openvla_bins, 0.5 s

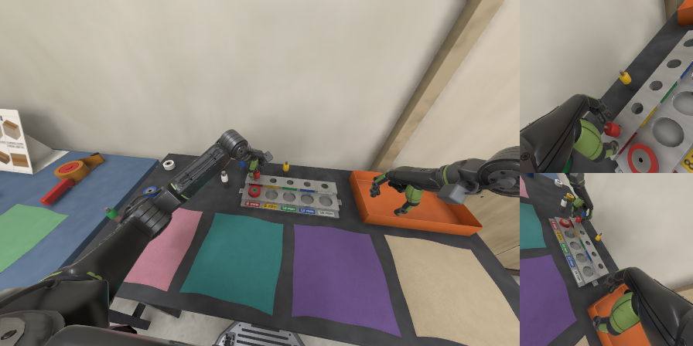R 345 76 469, 1 72 69, -41 -63 66, 52, tips 15 13 125, 24 80 126, 6 81 126, -10 40 66, -21 39 59. L -15 -2 694, 0 73 69, -44 62 -65, 41, tips 15 -17 124, 25 -74 125, 6 -72 125, -10 -42 58, -22 -40 53. Base. Head 9 43. Camera 1397, 0 -72 -69

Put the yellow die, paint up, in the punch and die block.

128 128 128 128 128 128 138 128 128 128 128 128 128 128 128 128 128 128 128 128 128 128 128 128 128 128 128 128 112 128 125 128 128 128 128 128 128 128 128 129 132 128 129 131 128 128 128 128 128
